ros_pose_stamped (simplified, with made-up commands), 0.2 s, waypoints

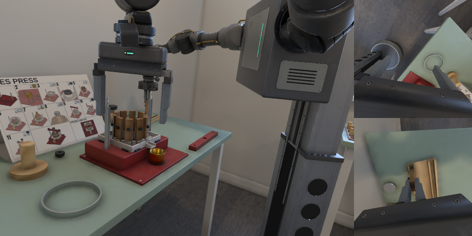R 549 -631 860, 0 0 -100, -95 32 0, 11. L 430 371 1056, 0 0 -100, 99 -11 0, 110. Base. Camera 339 797 1174, 1 -96 -27, -100 -4 9
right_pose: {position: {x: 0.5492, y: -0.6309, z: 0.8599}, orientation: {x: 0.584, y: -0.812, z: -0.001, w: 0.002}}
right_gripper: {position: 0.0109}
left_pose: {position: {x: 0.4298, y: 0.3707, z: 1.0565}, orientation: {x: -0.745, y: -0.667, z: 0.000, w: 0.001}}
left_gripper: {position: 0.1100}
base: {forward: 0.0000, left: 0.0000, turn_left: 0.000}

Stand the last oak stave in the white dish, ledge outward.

right_pose: {position: {x: 0.5492, y: -0.6309, z: 0.8599}, orientation: {x: 0.584, y: -0.812, z: 0.000, w: 0.001}}
right_gripper: {position: 0.0000}
left_pose: {position: {x: 0.4298, y: 0.3706, z: 1.0565}, orientation: {x: -0.746, y: -0.667, z: 0.000, w: 0.001}}
